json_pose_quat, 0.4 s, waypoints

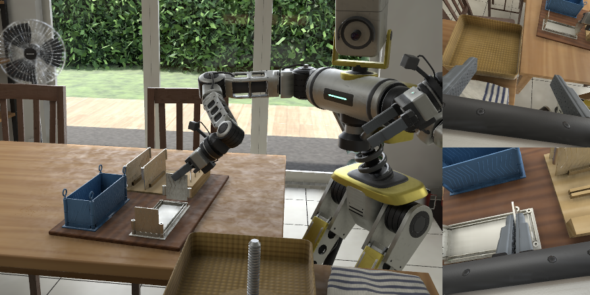R 500 -225 119, 56 -51 -66, -68 -74 0, 2. L 339 357 367, 63 -48 -62, -63 -77 -4, 110. Base. Camera 1099 1088 635, -47 -83 -29, -87 49 1
{"right": {"position": [0.500, -0.225, 0.119], "rotation": [0.150, 0.848, -0.331, 0.386], "gripper": 0.002}, "left": {"position": [0.339, 0.357, 0.367], "rotation": [0.129, 0.844, -0.311, 0.418], "gripper": 0.110}, "base": [0.000, 0.000, 0.000]}

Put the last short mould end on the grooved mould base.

{"right": {"position": [0.499, -0.233, 0.117], "rotation": [0.151, 0.848, -0.332, 0.384], "gripper": 0.000}}
